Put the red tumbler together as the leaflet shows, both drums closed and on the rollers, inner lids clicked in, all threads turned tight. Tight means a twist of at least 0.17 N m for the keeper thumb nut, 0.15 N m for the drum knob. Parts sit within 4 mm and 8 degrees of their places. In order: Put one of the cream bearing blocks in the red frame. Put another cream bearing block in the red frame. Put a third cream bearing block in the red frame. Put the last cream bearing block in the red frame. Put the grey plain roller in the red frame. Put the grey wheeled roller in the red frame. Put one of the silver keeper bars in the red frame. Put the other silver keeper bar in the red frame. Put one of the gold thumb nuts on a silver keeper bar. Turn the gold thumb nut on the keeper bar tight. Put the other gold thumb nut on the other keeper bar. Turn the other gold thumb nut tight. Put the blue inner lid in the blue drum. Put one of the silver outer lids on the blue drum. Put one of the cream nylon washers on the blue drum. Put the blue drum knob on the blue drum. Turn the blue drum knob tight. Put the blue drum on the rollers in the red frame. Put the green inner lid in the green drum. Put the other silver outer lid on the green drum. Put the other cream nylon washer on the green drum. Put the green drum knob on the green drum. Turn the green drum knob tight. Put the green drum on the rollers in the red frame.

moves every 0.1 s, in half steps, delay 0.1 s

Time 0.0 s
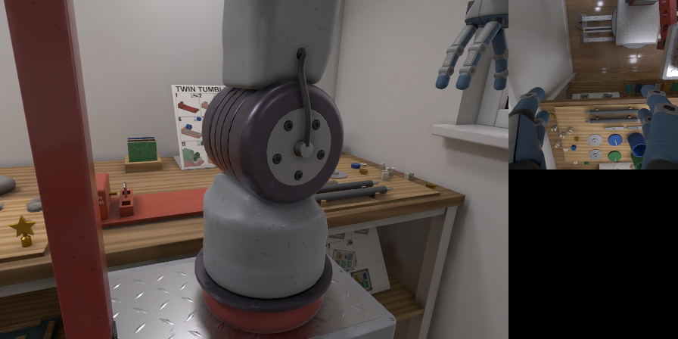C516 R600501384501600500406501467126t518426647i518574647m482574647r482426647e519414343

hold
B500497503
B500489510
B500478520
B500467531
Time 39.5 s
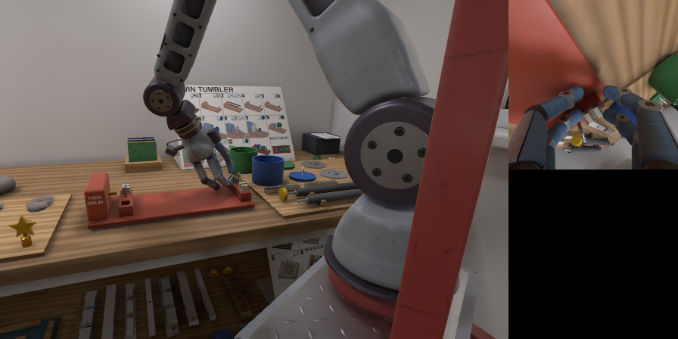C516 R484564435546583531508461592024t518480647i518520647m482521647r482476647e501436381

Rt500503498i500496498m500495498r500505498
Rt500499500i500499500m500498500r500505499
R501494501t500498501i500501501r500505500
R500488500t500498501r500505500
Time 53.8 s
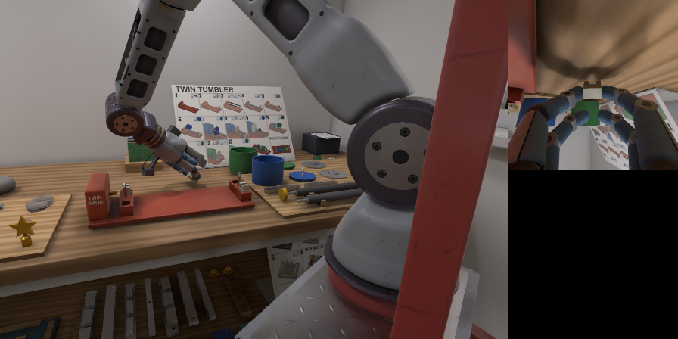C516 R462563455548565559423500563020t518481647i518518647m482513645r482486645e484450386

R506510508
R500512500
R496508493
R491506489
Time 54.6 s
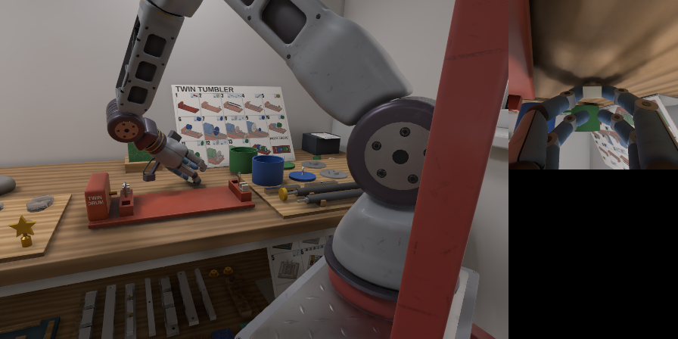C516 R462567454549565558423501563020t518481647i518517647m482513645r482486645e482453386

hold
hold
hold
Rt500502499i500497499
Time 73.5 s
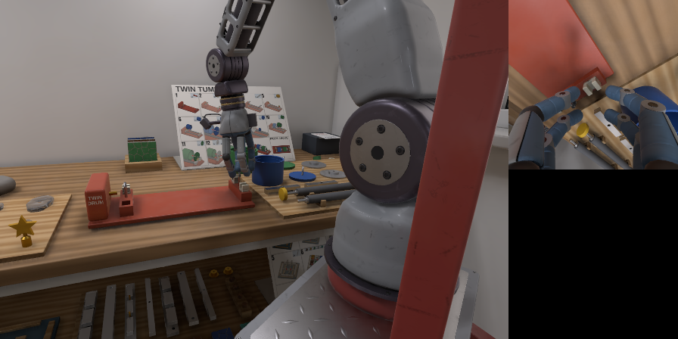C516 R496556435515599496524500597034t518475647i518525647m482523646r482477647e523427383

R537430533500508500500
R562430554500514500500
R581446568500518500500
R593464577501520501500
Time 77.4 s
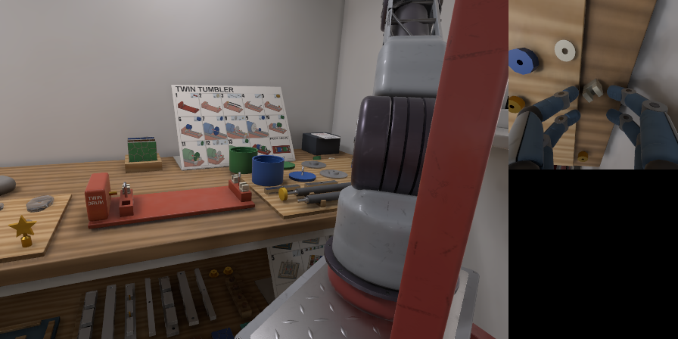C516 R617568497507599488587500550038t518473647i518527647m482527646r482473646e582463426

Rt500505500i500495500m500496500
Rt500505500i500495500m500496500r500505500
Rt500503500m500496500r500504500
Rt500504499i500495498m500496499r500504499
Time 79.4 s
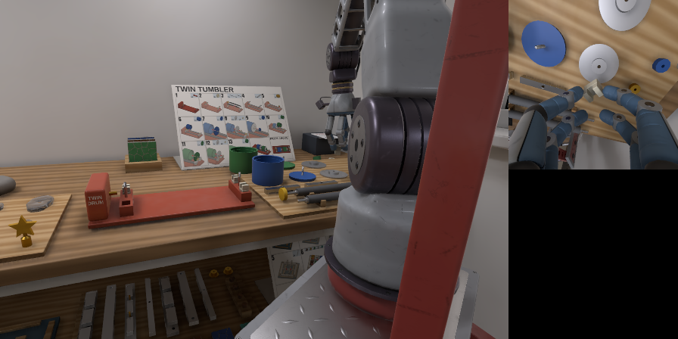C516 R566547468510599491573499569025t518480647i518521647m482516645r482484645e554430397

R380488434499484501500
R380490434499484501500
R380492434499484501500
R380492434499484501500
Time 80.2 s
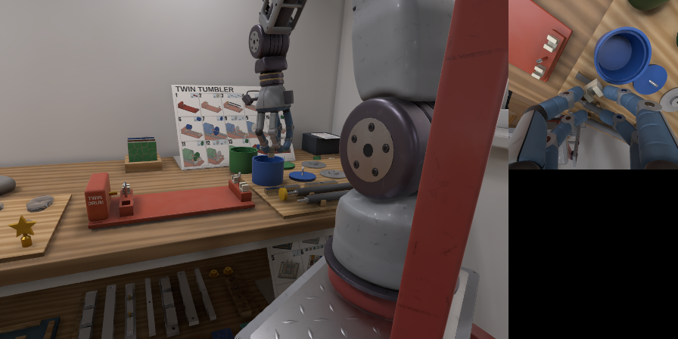C516 R514543438512599493554499584025t518480647i518521647m482516645r482484645e536422375

R379500435499484501500
R379502435499484501500
R378504434499484501500
R378508434499484501500
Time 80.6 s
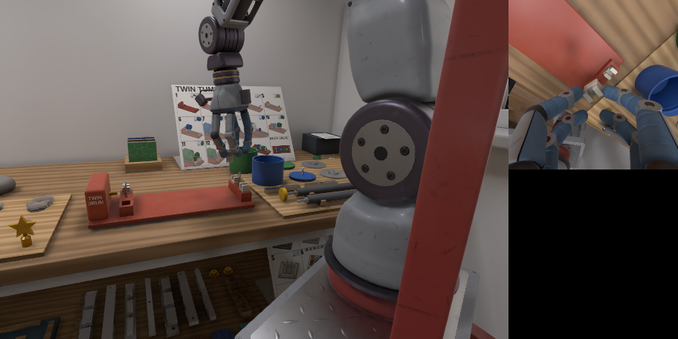C516 R488543424513599494543500590025t518480647i518521647m482516645r482484645e528422371

R379512435499484501500
R379516435499486501500
R379522435500486500500
R385530438500486500500
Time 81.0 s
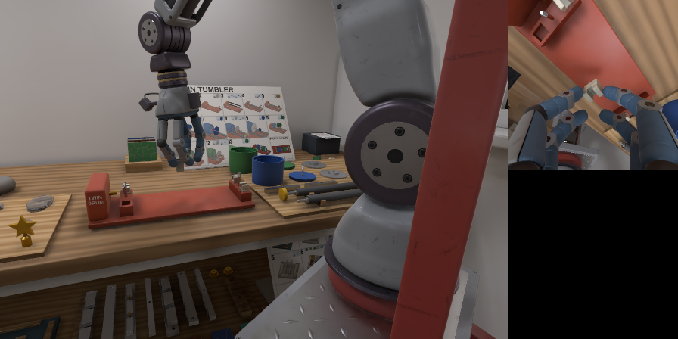C516 R462545409513599496532500595025t518480647i518521647m482516645r482484645e515425369

R405540449499488501500
R435548467499492501500
R464540482499494501500
R486520495
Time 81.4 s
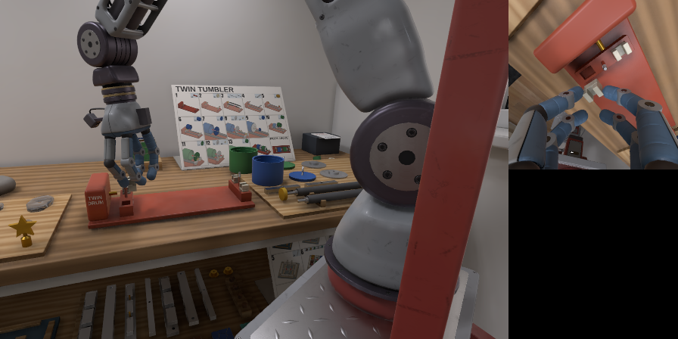C516 R442553398514599497524500597025t518480647i518521647m482516645r482484645e499432368

hold
hold
hold
R501504501489502509500
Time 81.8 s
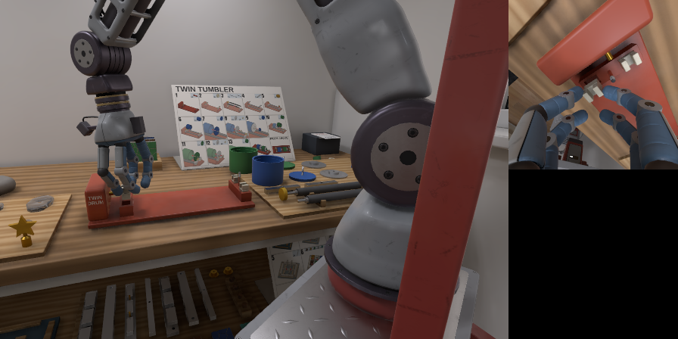C516 R440556397514599497523500597025t518480647i518521647m482516645r482484645e497433369

R503510503476502516500
R504510507475500517500
R503510506480500514500
R501506504489500509500
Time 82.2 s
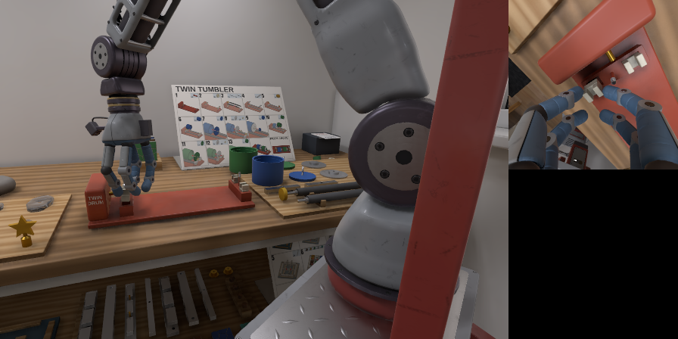C516 R440558397505599484523515596025t518480647i518521647m482516645r482484645e499433373

hold
hold
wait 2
R503502500
hold
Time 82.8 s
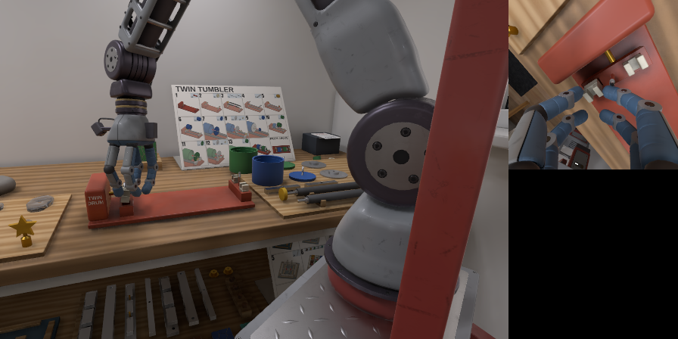C516 R440558398501598479522520595025t518480647i518521647m482516645r482484645e500434374

R501504501
R500504503
R500502503501500499500
R499502499508500494500
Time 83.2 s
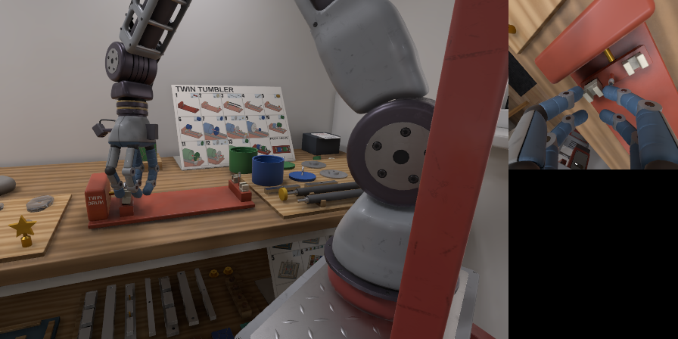C516 R441559398501598479522520595025t518480647i518521647m482516645r482484645e500434375

R496502496517500488500
R494502494520500486500
R496504493518500487500
R497502497511500491500
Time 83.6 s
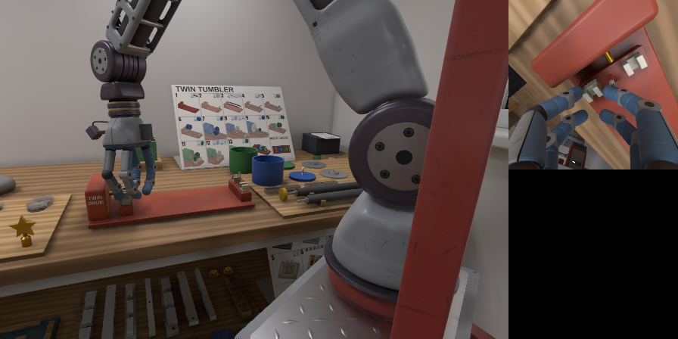C516 R440559397508599489523509597025t518480647i518520647m482516645r482484645e497434372

R499500499
R500500500
hold
hold
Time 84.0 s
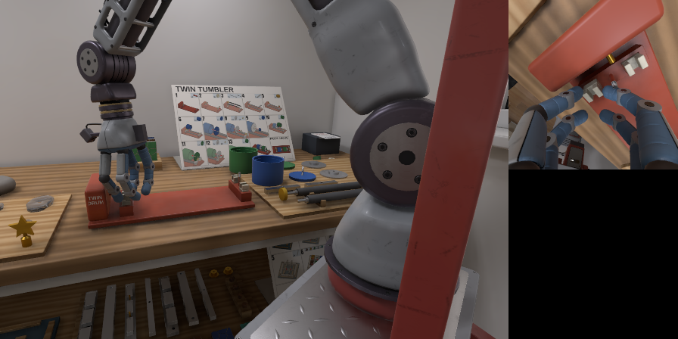C516 R440560397512599494523503597025t518480647i518520647m482516645r482484645e496435370

R500502500501500499500
R499504499503500494500
R499506499503498494500
R499508499503498497500
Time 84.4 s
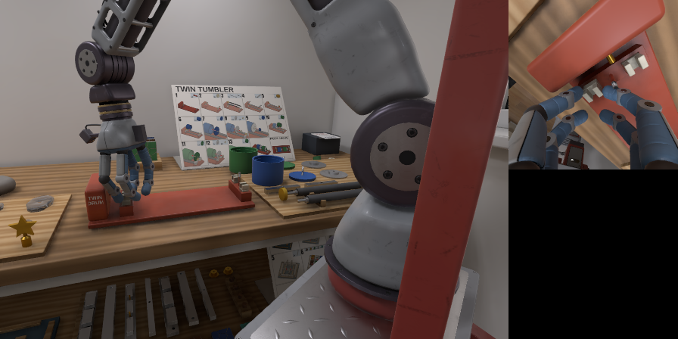C516 R440560397514599494523502597025t518480647i518520647m482516645r482484645e495435370

hold
R500506500
R500504500
hold
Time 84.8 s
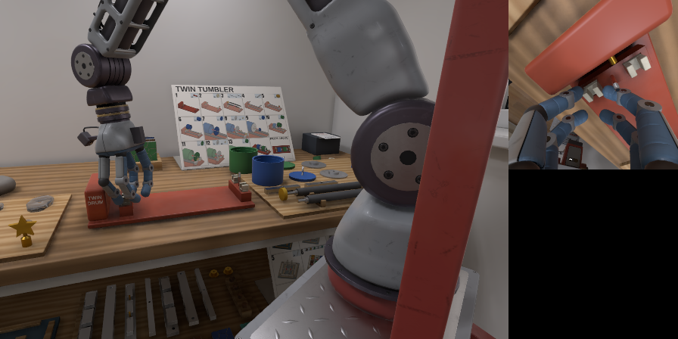C516 R440561397515599496522501597025t518480647i518520647m482516645r482484645e494436370

hold
Rt500503499i500496499
R500502500501502499500t500501500i500499500
Rt500499500i500501500
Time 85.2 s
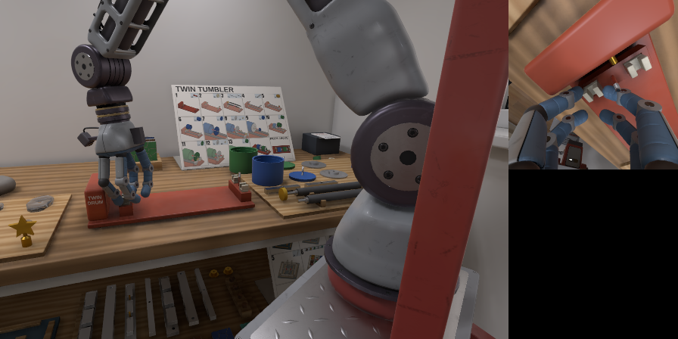C516 R440561397515599496522501597025t518480647i518521647m482516645r482484645e494436370

Rm500501500r500499500
Rt500499500i500501500m500502500r500498500
R500500500t500499500
R500494500t500496500i500503500m500504500r500496500
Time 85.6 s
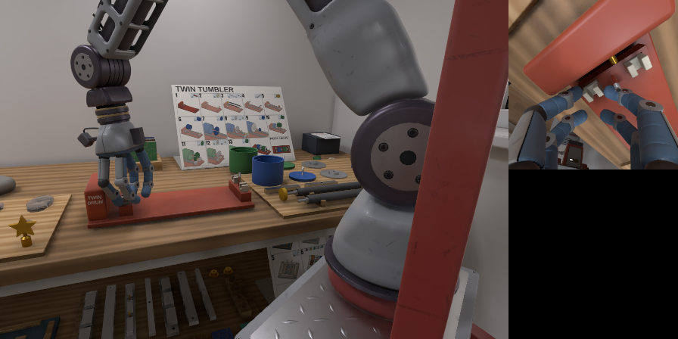C516 R440561397515599496523500597028t518479647i518522647m482517645r482483645e494436370

R500486500t500494500i500504500m500506501r500493501
R500478500m500506501r500493501
R503472500500502500500t500498500m500505501
R521468504500512500500t500501500r500497501
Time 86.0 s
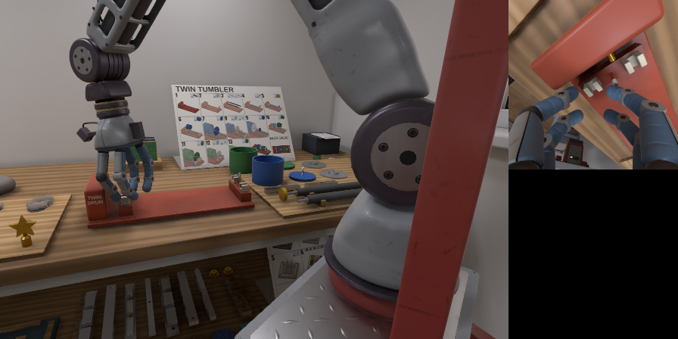C516 R440558397515599496523500597037t518473647i518526647m482523646r482477646e495435369

R543468511503524500500
R577474519507542501500
R604478523510556501500m500501501r500499500
R619482527510564501500
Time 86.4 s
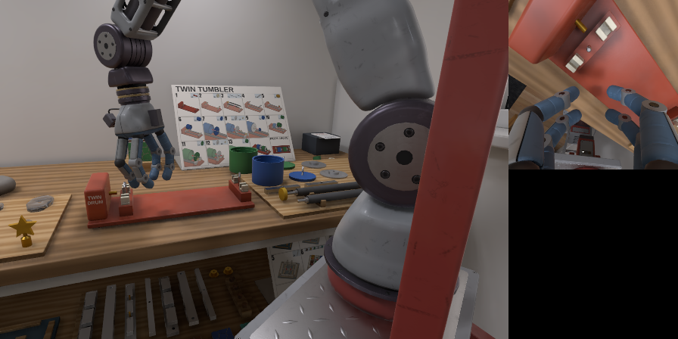C516 R453552400513599496546497589036t518474647i518526647m482525646r482475647e505429368

R623488528510568501500m500501500
R626492531510570501500
R626494528508570500500
R626496528508570500500
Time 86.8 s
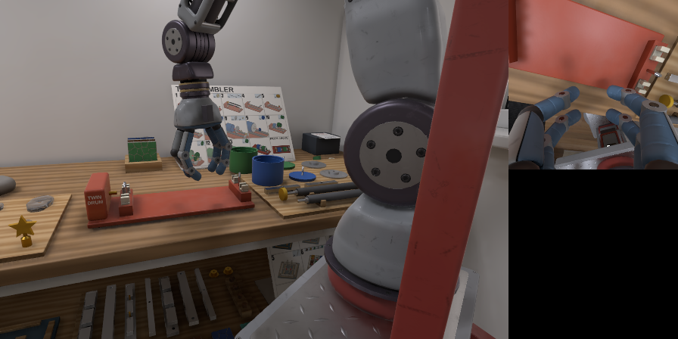C516 R479549406510599497584494554036t518474647i518526647m482526647r482474647e523422365

R625498530508570500500
R625500530508570500500
R625502530506570500500
R626504528506570500500
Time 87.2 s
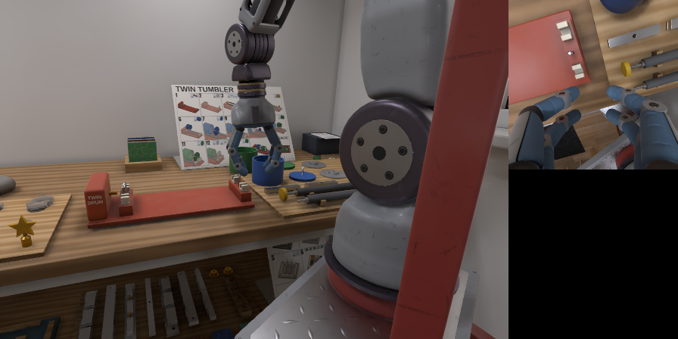C516 R507549412507600498600493504036t518474647i518526647m482526647r482474647e538418361

R626506531507570501500
R626506531507568501500
R625508530504568501500
R625510530503570500500
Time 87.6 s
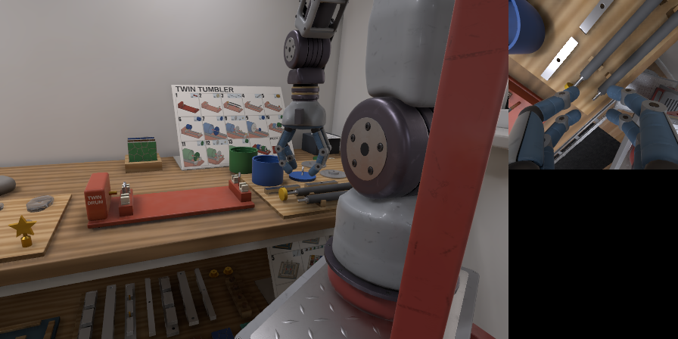C516 R534550419503600499588497453036t518474647i518526647m482526647r482474647e546417358

R623514531503570500500
R621520531503566500500
R612524528503562500500
R587528523501548501500
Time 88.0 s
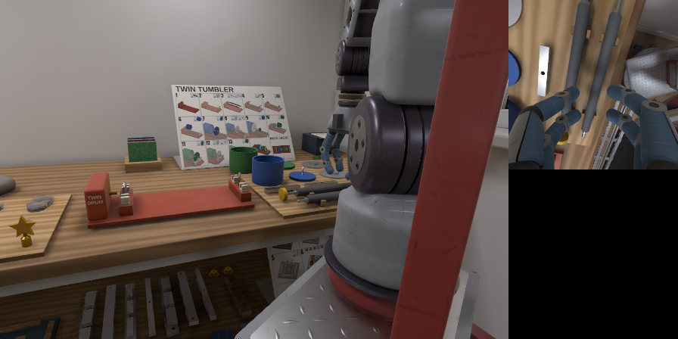C516 R561554425501600499553499415036t518474647i518526647m482526647r482474647e552418364

R557528516500530500500
R527520510501514499500
R509508503
hold
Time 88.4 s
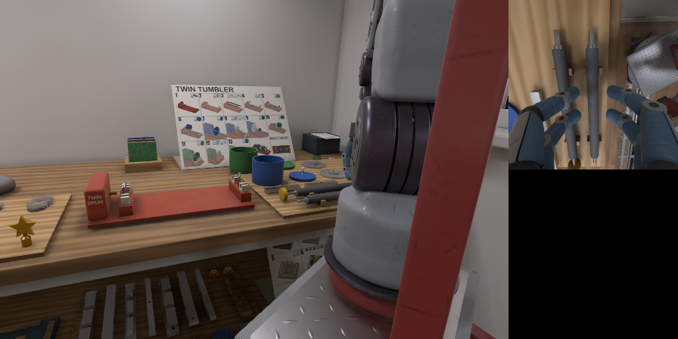C516 R571559427500600500535500406036t518474647i518526647m482526647r482474647e557420372

hold
R500516500t500502500i500498500m500498500r500502500
R500532500t500503499i500497499r500503499
R501536501t500504499i500494499m500494499r500506499
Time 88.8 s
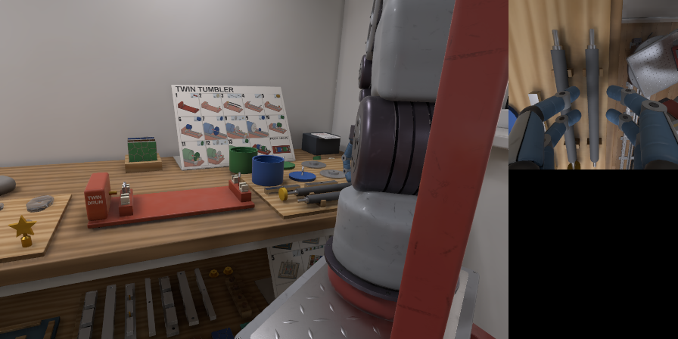C516 R571561427500600500536500407035t518475647i518526647m482525647r482475647e558421374

R500530500t500501500i500498500m500498500r500502500
R500524500t500503499i500496499m500496499r500504499
R500516500t500499500i500501500m500501500r500499500
R500508500
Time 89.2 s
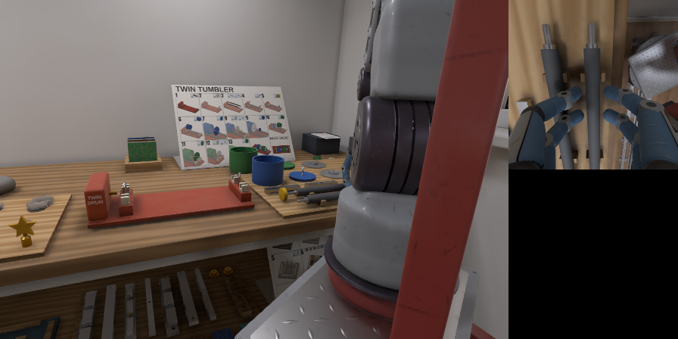C516 R571567427500600500536500407027t518478646i518522646m482521646r482479646e559423380

Rr500498501
Rm500501501
hold
hold
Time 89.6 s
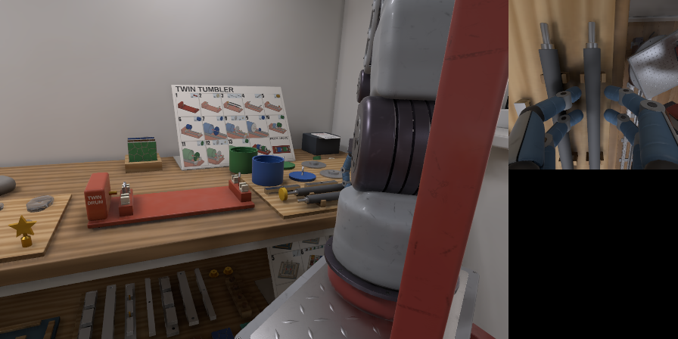C516 R571568427500600500536500407030t518477646i518523646m482523646r482477647e559423381

Rt500503501i500497501m500496500r500504500
Rt500506501i500496501m500494500r500505500
Rt500504500i500496500r500505500
Rt500506500i500494500m500495500r500505500
Rt500502499i500498499m500498499r500501499
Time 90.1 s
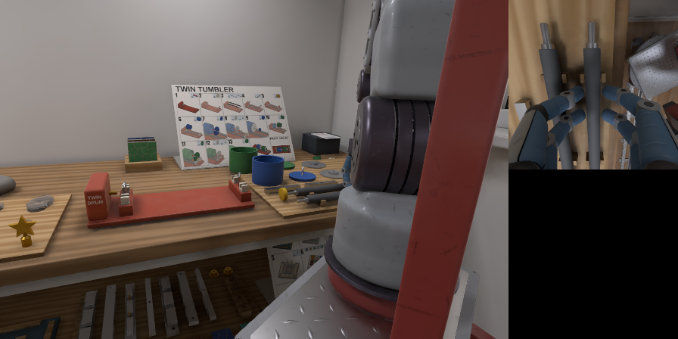C516 R571568427500600500536500407022t518482647i518520647m482519647r482481647e559423381

Rt500506498i500492497m500492497r500508497
Rt500511495i500483493m500483493r500516493
Rt500517493i500476489m500476489r500524489
R500494500i500478490
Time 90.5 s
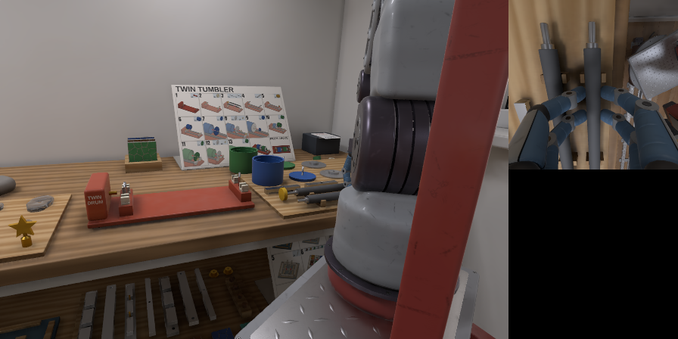C516 R571568427500600500536500407016t518484646i518516646m482516646r482484646e560423381

R500486500r500522490
R500478500
R500472500
R486464497500490500500
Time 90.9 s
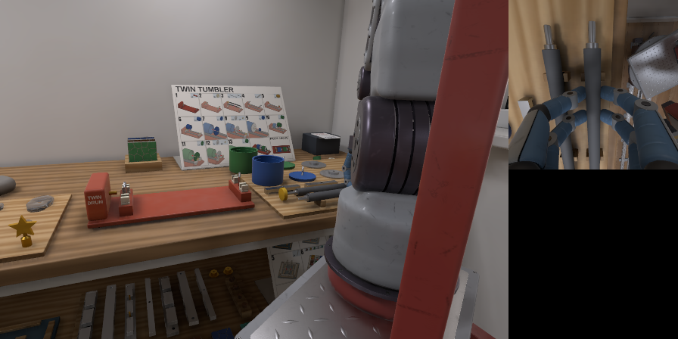C516 R571565427500600500536500407014t518485646i518515645m482515646r482485645e559422379

R465460493499472501500
R435460490499448501500
R406464484500426500500
R388470477500412500500
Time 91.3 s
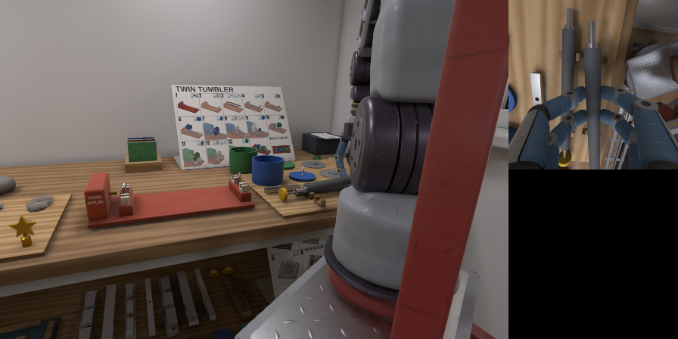C516 R564557426500600500554500416014t518485646i518515645m482515646r482485645e554419370

R381474476499406501500
R378478476499404504500
R377482475497402503500
R377484478499400501500
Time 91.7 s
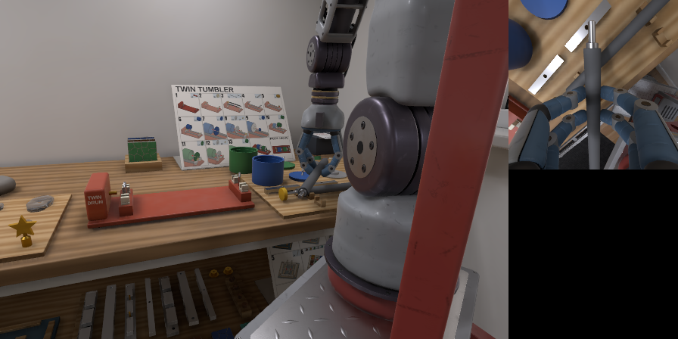C516 R538551421501600500595499469014t518485646i518515645m482515646r482485645e547417360

R375486479500400503500
R374490478499402504500
R375494476497402503500
R375494476499400501500
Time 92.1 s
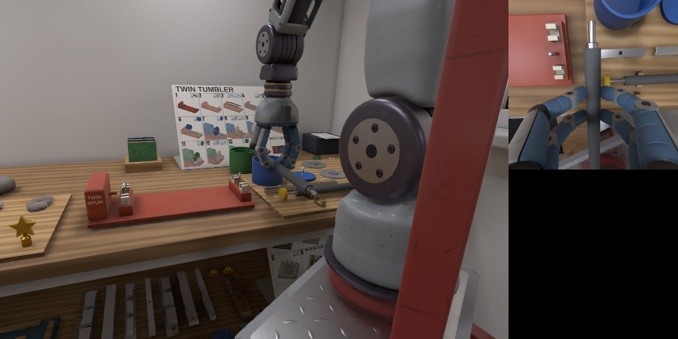C516 R511549416501600501591499542014t518485646i518515645m482515646r482485645e542417359

R374496478499400501500
R374502478499402501500
R374508478499402501500
R377516478497404503500
